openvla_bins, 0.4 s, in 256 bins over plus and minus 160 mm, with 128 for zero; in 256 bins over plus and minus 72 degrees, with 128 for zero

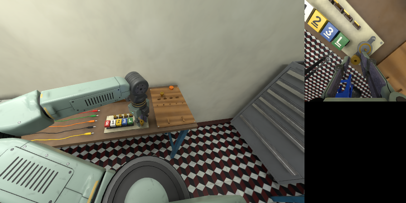R -59 104 544, -1 68 73, 63 -57 53, 32. Base. Head -7 47. Camera 517, 0 -68 -73

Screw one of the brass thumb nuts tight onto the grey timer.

128 128 128 128 143 144 28 128 128 128 128 128
